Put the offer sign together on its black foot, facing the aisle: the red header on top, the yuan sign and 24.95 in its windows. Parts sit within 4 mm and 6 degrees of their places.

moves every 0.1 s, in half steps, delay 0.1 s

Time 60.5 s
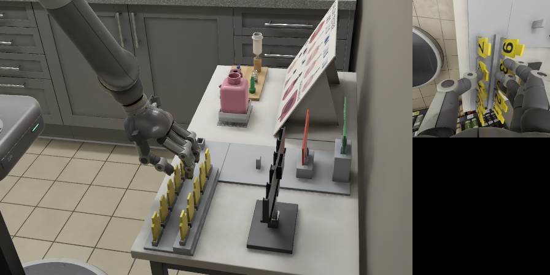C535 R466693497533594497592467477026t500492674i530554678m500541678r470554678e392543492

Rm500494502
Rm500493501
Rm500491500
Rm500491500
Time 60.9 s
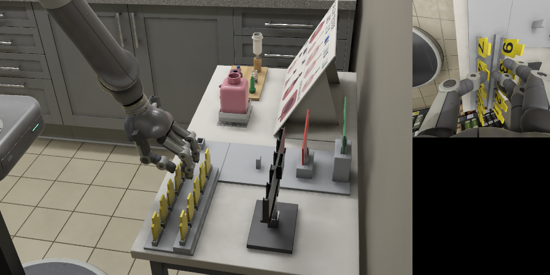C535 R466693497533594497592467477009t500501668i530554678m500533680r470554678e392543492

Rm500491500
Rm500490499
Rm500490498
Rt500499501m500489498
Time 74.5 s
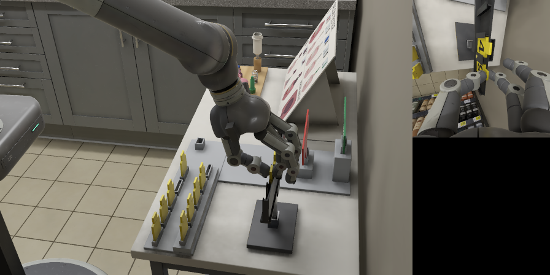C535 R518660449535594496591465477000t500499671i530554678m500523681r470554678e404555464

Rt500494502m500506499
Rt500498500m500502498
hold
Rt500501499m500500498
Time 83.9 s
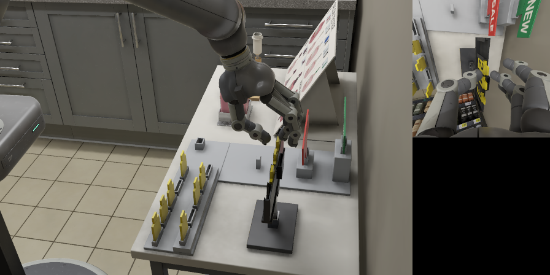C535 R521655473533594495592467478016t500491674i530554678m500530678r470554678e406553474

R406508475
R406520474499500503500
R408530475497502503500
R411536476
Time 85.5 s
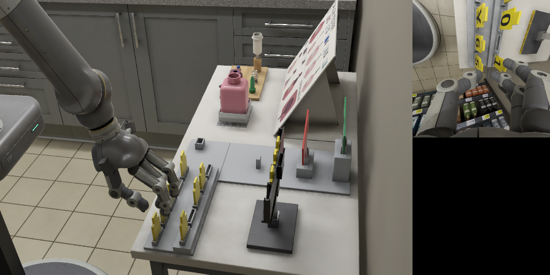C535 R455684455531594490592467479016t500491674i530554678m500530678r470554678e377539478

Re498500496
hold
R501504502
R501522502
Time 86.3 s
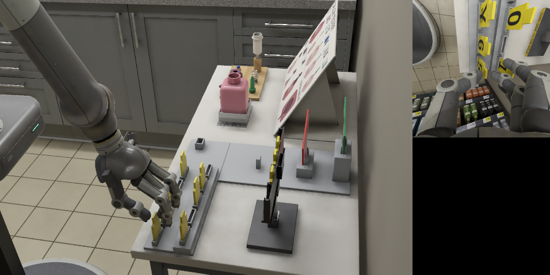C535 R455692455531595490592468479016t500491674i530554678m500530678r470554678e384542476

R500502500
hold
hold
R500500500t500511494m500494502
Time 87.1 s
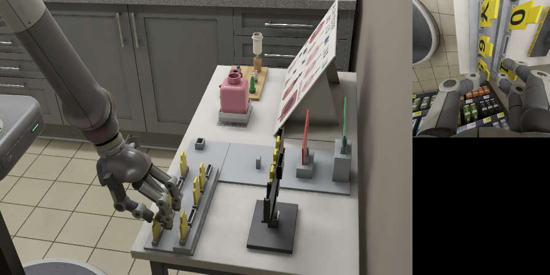C535 R455693455531595489592468479001t500500669i530554678m500525680r470554678e386542476

Rm500490498
Rt500501499m500490498
Rt500502500
hold
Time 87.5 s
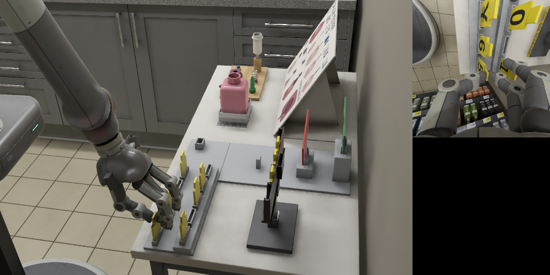C535 R456693455531594489592468479000t500499669i530554678m500521680r470554678e386542476

Rt500503500
Rt500504500
R500502500
R500498500
R500472500
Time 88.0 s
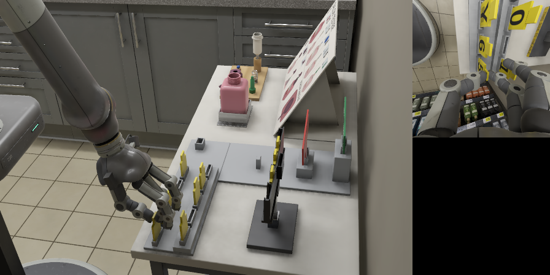C535 R455693455531594489592467479000t500500671i530554678m500522681r470554678e386542477

R502440499
R509414496
R522406495
R544410490
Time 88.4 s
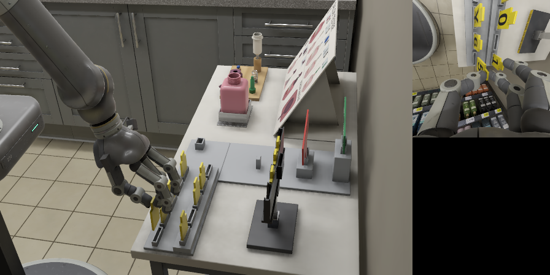C535 R457679455531594488592467479000t500500671i530554678m500522681r470554678e375539479

R562418482
R575428476
R581438476
R585442476500502500500e531512467
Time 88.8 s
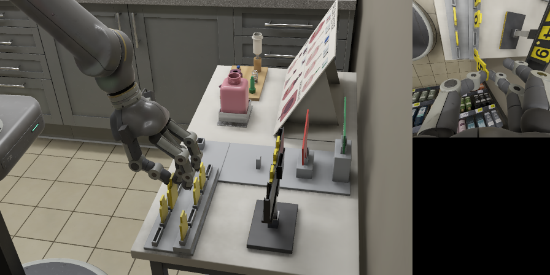C535 R470661451530595489592468479000t500500671i530554678m500522681r470554678e372537481

R585442476
R585442474
R584444477
R585448476
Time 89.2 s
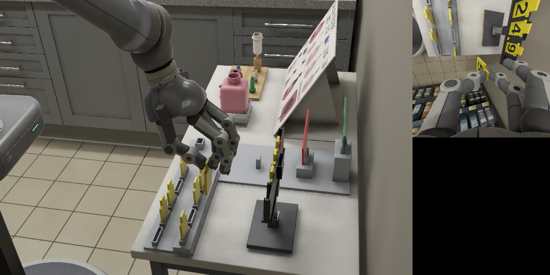C535 R489648445530595489592468478000t500500671i530554678m500522681r470554678e380541474

R588454472
R586470473
R578486479
R561502484
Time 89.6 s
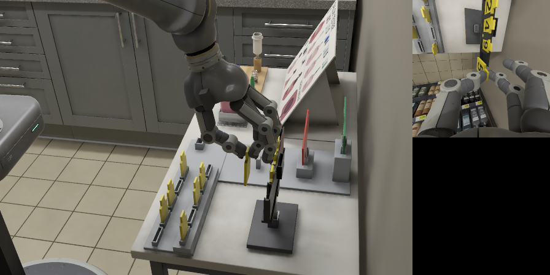C535 R508640440530595489592469478000t500500671i530554678m500522681r470554678e392547467

R541514489
R519512494
hold
hold
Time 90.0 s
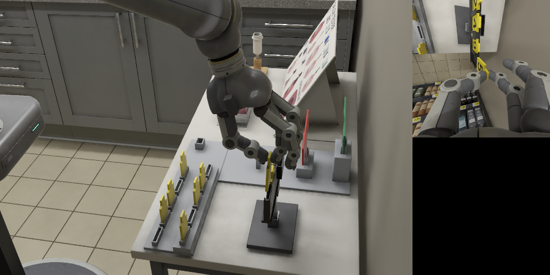C535 R516642437530595489592468478000t500500671i530554678m500522681r470554678e401553464

hold
R500508500500498496500
R499518498499496494500
R497522499
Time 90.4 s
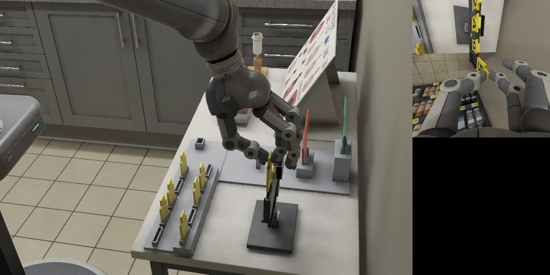C535 R516643438532594489592466480000t500500671i530554678m500522681r470554678e400552464

R499526498
R500540500
R498550501
R498552501
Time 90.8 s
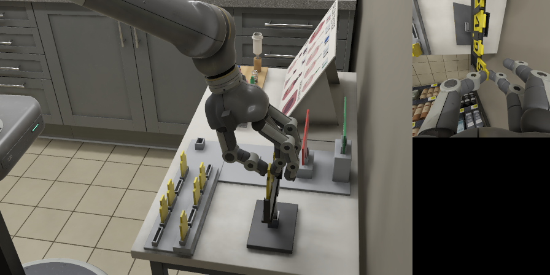C535 R516651437533594489592465480000t500500671i530554678m500522681r470554678e401553463

R498546501
R500532500
R500516500
hold
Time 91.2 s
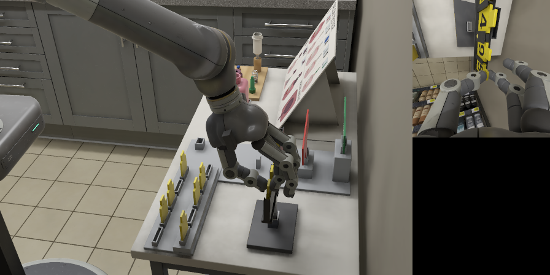C535 R515659437533594489592465480000t500500671i530554678m500522681r470554678e403555461

hold
R500500500
hold
Rt500495503m500508500
Rt500492504
Rt500489505m500508499
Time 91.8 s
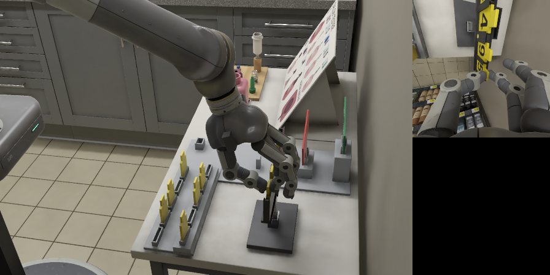C535 R515660438533594489592465480000t500500671i530554678m500523681r470554678e403555461

Rt500494502m500506499
Rt500498500m500502498
hold
hold
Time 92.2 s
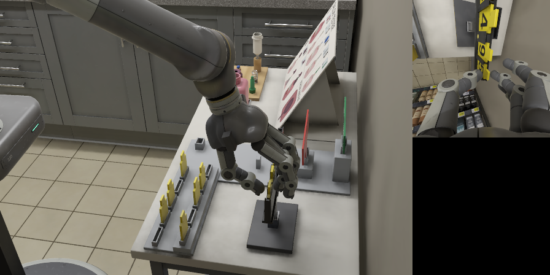C535 R515660438533594489592465480016t500492675i530554678m500531679r470554678e403555461

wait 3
R490474507
R477454517502500499500e466476508
R451462537
R431490552503500501500
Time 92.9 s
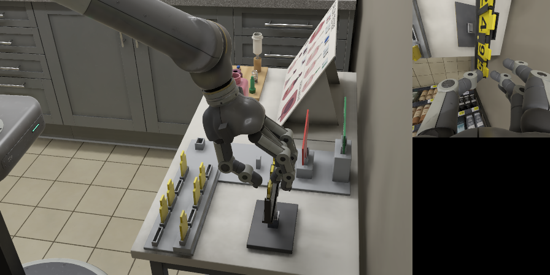C535 R513655439534594489592465480015t500492674i530554678m500531679r470554678e400553463

R426508561503500501500
R426520561505502502500
R428530560505502502500
R430538559505500502500
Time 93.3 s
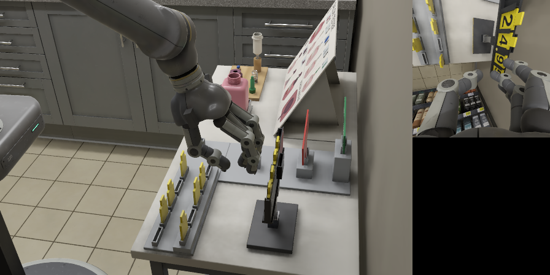C535 R497655452534594491591465479015t500492674i530554678m500531679r470554678e388544470

R432540560
R432540560504500500500
R432542560504500500500
R433542557505500502500
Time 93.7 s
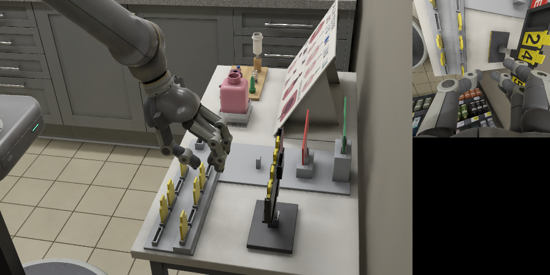C535 R482664465534594494591466478015t500492674i530554678m500531679r470554678e380540477

R433542557505500502500
R435544557
R447550547503500501500
R461554535
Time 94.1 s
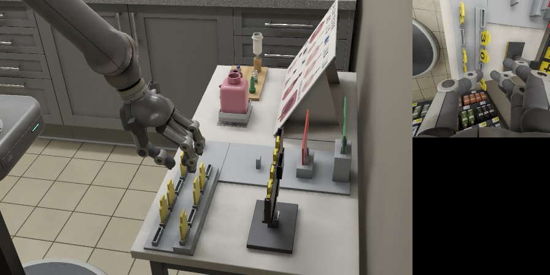C535 R467673478533594496591467477015t500492674i530554678m500531679r470554678e375538483

R479552518503500501500
R492544506503500501500
R498526501
hold
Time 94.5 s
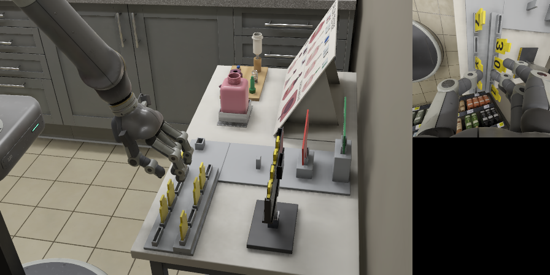C535 R462684483533594498591467476015t500492674i530554678m500531679r470554678e380539483

hold
hold
hold
hold
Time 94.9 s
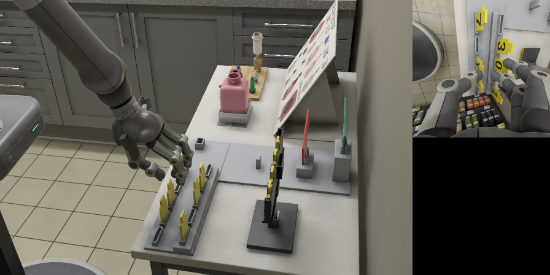C535 R462685483533594498592468476015t500492674i530554678m500531679r470554678e381540483

R500520500
R500540500
R503538501
R503524501
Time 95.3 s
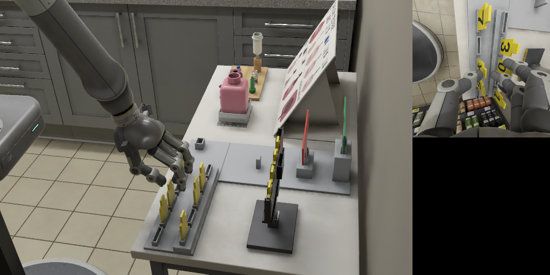C535 R462691483532595498592468476015t500492674i530554678m500531679r470554678e386541483

R500510500
hold
hold
R500500500
Rt500510493m500490499
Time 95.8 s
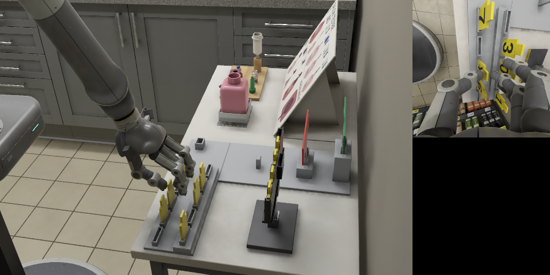C535 R462693483533594498592468476015t500492674i530554678m500531679r470554678e389542484

Rm500493501
Rt500508495m500493501
Rm500492500
Rt500503499m500492500
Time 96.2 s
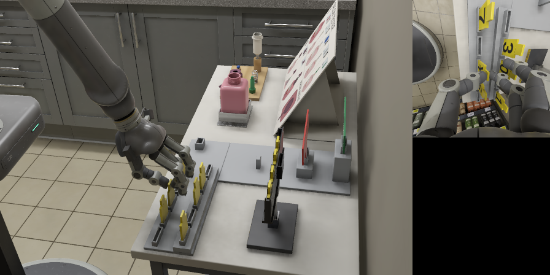C535 R462693483533594498592468476000t500500669i530554678m500523680r470554678e390543484

Rt500502500m500492500
Rm500491499
Rt500501500m500491498
Rt500501501m500491498
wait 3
R500470500
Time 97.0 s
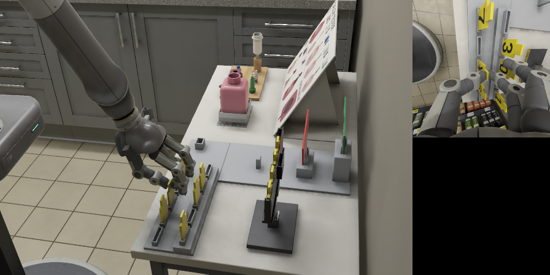C535 R462693483533594498591467476000t500500671i530554678m500521681r470554678e389542484

R502438499
R510412498e427476508
R524404500
R548408505
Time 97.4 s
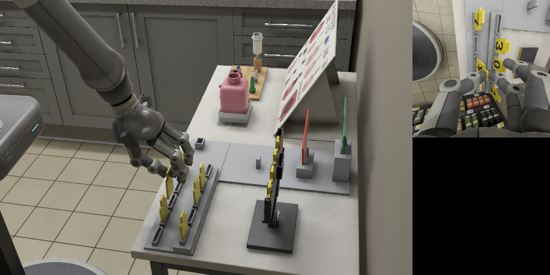C535 R463681482533594497591467476000t500499671i530554678m500521681r470554678e378539484

R568418505
R581432506
R588440507
R590442506
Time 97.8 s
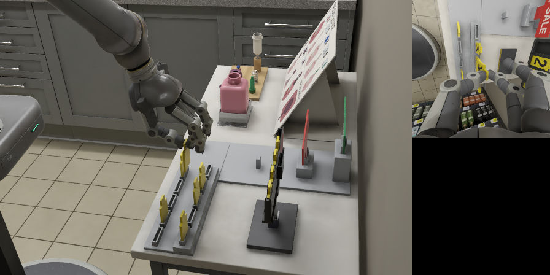C535 R476663484533594498592468476000t500499671i530554678m500521681r470554678e375538485

R591442504
R591444504
R592444506
R594448505
